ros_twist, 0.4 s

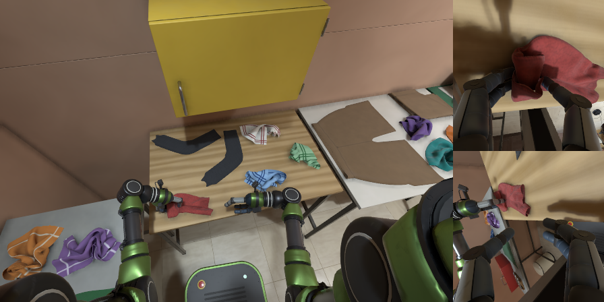R 383 -81 867, 13 76 -64, -11 -63 -77, 46, tips 0 -32 146, 12 31 147, -12 31 147. L 448 186 801, 0 -17 -98, 4 -98 17, 39, tips 0 28 146, 12 -28 146, -12 -28 146. Base. Head -9 54. Camera 104 -11 1678, 57 -9 -81, -15 -99 0

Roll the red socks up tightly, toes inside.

right_twist: {linear: {x: 0.000, y: 0.000, z: 0.000}, angular: {x: 0.00, y: 0.00, z: 0.00}}
right_gripper: {position: 0.046}
right_thumb: {thumb_x: 0.000, thumb_y: 0.000, thumb_z: 0.000}
right_index: {index_x: 0.000, index_y: 0.000, index_z: 0.000}
right_middle: {middle_x: 0.000, middle_y: 0.000, middle_z: 0.000}
left_twist: {linear: {x: -0.001, y: 0.008, z: 0.002}, angular: {x: -0.14, y: 0.00, z: 0.00}}
left_gripper: {position: 0.024}
left_thumb: {thumb_x: 0.000, thumb_y: -0.021, thumb_z: -0.008}
left_index: {index_x: 0.000, index_y: 0.017, index_z: -0.003}
left_middle: {middle_x: 0.000, middle_y: 0.018, middle_z: -0.002}
cmd_vel: {linear: {x: 0.000, y: 0.000}, angular: {z: 0.000}}
head: {pan: 0.00, tilt: 0.00}
